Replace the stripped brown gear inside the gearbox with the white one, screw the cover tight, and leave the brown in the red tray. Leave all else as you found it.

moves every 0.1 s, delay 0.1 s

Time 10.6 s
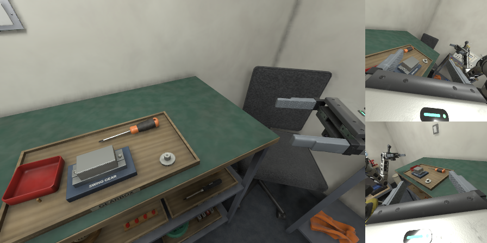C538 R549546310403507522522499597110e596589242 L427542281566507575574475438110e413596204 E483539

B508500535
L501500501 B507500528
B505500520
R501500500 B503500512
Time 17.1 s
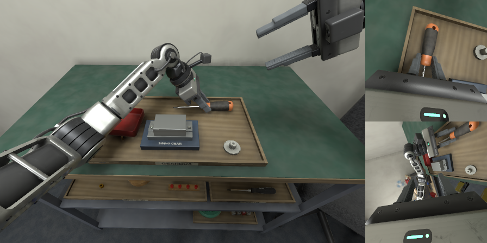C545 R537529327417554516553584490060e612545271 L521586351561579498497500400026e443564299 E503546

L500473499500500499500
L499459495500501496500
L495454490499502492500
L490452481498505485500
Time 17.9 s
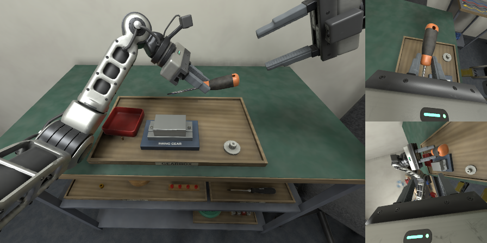C545 R537529327417554516553584490060e612545271 L515557340582557490488500401026e436567297 E503546

L492480484498505487500
L496489491499502493500
L499496496500501497500
hold
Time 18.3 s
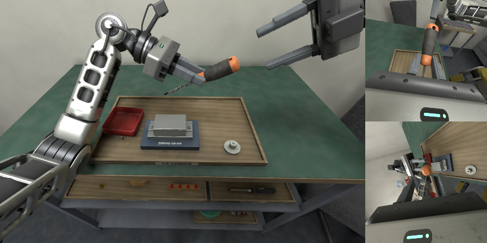C545 R537529327417554516553584490060e612545271 L512547332590539483481500402026e434571294 E503546

hold
hold
R489507502
R477515504
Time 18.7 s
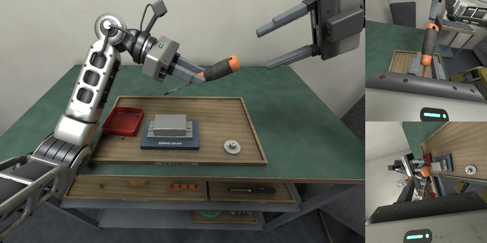C545 R537529327417554516553584490060e612545271 L511547332591538483481501402026e434572293 E503546

R469520505
R467521506501501500500 L500499500
R468521506
R472519505
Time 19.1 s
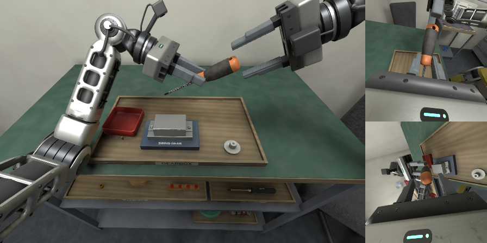C545 R524537330418554517553584490060e606550276 L512546332591539483481501402026e434571294 E503546

R476516504
R481512503
R489507502
hold
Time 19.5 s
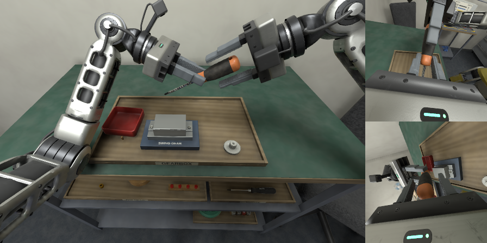C545 R515543331418554517553584490060e603552278 L512546332591538483481501402026e434571294 E503546

hold
hold
hold
R500500500500500500460
R500500500500500500460
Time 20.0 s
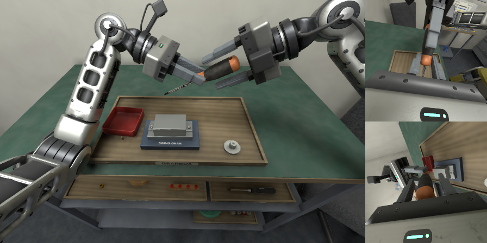C545 R514544332418554517553584490060e602552279 L512546332591538483481501402026e434572294 E503546

R500500500500500500460
R500500500500500500490
R500500500500500500490
R500500500500500500490
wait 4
L500500500500500500540
L500500500500500500540
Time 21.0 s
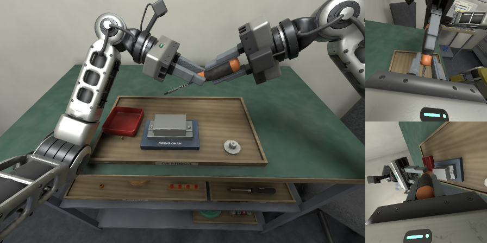C545 R514544332418554517553584490029e602552279 L512546332591539483481501402028e434571294 E503546

L500500500500500500540
L500500500500500500516
hold
hold
